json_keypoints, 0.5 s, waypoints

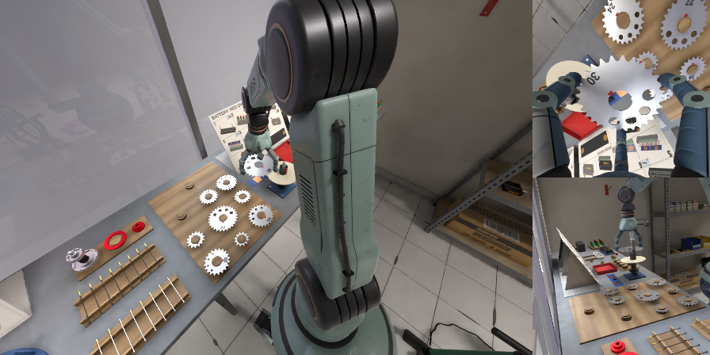R 367 -225 184, 0 1 -100, 96 29 1, 119, tips 0 -69 147, 58 34 147, -58 33 147. Base. Camera 22 149 673, 42 -52 -74, -77 -63 0
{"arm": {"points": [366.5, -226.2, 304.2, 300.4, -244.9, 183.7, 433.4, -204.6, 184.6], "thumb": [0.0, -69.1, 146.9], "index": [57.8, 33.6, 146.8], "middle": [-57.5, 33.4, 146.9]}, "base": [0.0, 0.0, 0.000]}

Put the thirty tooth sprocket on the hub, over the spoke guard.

{"arm": {"points": [314.8, -314.9, 288.4, 253.9, -328.2, 168.4, 375.4, -300.6, 168.4], "thumb": [0.0, -64.8, 147.7], "index": [50.7, 29.7, 147.8], "middle": [-51.2, 29.4, 147.8]}}
